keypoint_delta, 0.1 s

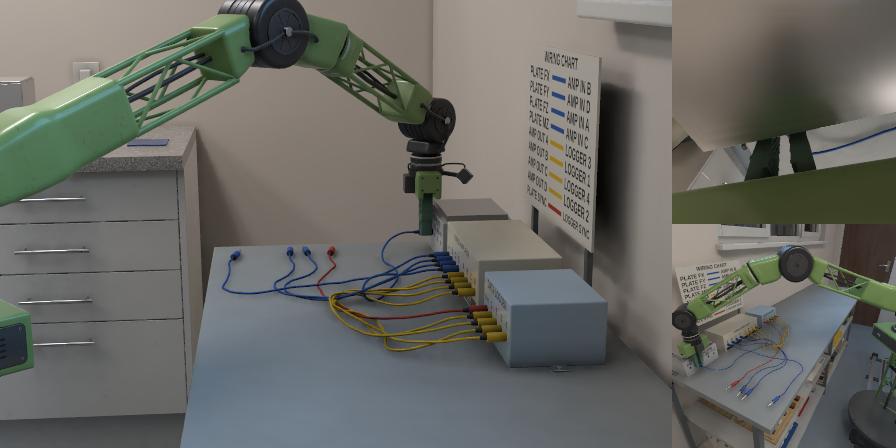R 176 507 2126, 0 100 0, 7 0 -100, 12. Base. Camera 538, 0 22 98, 100 1 0

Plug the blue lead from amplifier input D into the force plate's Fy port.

R500500499499500510500500488 B500500500
